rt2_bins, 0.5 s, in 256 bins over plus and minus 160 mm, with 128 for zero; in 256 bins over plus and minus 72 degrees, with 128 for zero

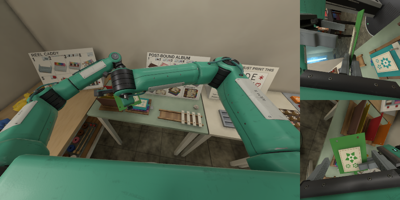R 461 154 1002, 44 24 -86, 75 43 50, 110. L 529 131 983, -69 -53 -49, 44 24 -87, 5. Camera 133 6 1390, 64 4 -77, 6 -100 0

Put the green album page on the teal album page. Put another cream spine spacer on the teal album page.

0 133 130 116 129 127 128 0 128 128 128 128 128 128 255
